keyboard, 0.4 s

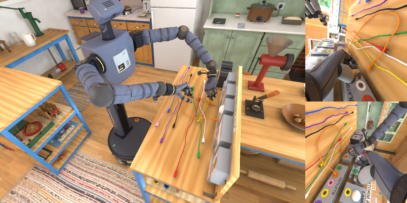R 178 638 654, 76 57 -31, 38 0 93, 12, tips 15 28 124, 15 66 126, 6 43 74, -10 40 66, -21 39 59. L 366 763 784, 42 82 -39, 65 3 76, 12, tips 15 -28 124, 15 -65 125, 7 -43 74, -10 -40 66, -21 -39 60. Base. Camera 1691, -5 70 71, 100 7 0

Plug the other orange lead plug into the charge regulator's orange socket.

L> f4 k1 l1
